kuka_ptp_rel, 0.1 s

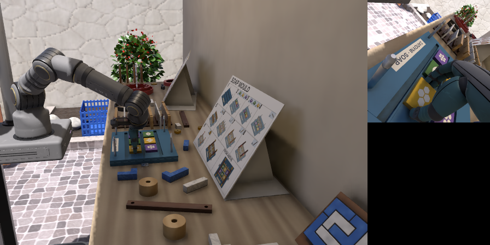R joints 59 53 35 71 4 83 -122, 443 -204 35, -1 0 -100, 1 100 0, 49, tips 13 8 105, 19 69 105, 3 69 105. Torso joints 533. Base. Camera 420 -1305 490, 17 93 -32, 98 -18 0

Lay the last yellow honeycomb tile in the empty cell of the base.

GRIP(51.8)
SET_index({index_x 0.0, index_y 1.3, index_z 0.0})
SET_middle({middle_x 0.1, middle_y 1.1, middle_z 0.1})
